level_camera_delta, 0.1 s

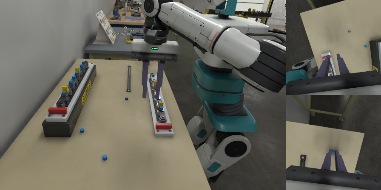R 53 463 1384, 0 100 0, 100 0 5, 14. L 42 292 571, 0 100 0, -100 0 5, 29. Base. Camera 479, 2 46 89, 100 -5 0

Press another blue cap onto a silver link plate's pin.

R501483494500500500486 L500500500 B500500500
